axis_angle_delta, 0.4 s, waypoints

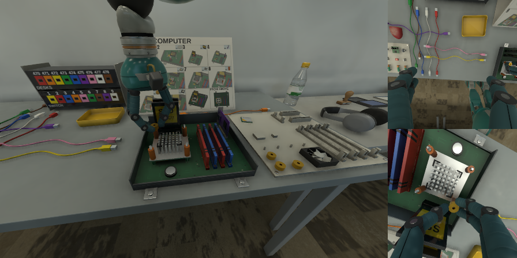R 486 44 72, 1 0 -100, -44 90 -1, 12, tips 0 -15 145, 12 13 146, -12 15 146. L 511 371 313, 0 1 -100, 0 -100 -1, 126, tips 0 75 145, 12 -74 147, -12 -74 147. Base. Head -8 33. Camera 196 -13 236, 83 -12 -54, -14 -99 0

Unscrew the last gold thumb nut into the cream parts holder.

right position: -0.2 0.0 0.0; rotation: 0.01 0.00 -1.00 53.2; gripper: 1.8; thumb: 0.0 -0.2 0.0; index: 0.0 0.4 0.0; middle: 0.0 0.3 0.0
left position: 0.0 0.0 0.0
base: 0.0 0.0 0.0
